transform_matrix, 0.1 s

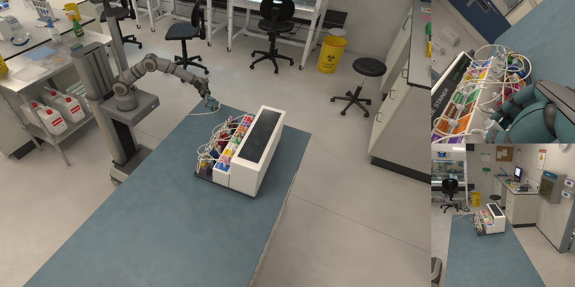R 687 140 1026, 99 5 -12, 1 -96 -30, 8, tips 13 28 104, 20 50 105, 5 49 106. Base. Camera 1287 -908 1977, -35 59 -72, 86 50 -1
matrix: 0.127 0.011 0.992 0.687 -0.291 -0.955 0.048 0.140 0.948 -0.295 -0.118 1.026; gripper: 0.008; thumb: 0.013 0.028 0.104; index: 0.020 0.050 0.105; middle: 0.005 0.049 0.106
base: 0.000 0.000 0.000

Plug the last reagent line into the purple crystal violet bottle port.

matrix: 0.019 0.224 0.975 0.736 -0.051 -0.973 0.224 0.154 0.999 -0.054 -0.007 1.022; gripper: 0.000; thumb: 0.015 0.045 0.098; index: 0.019 0.042 0.102; middle: 0.004 0.040 0.102
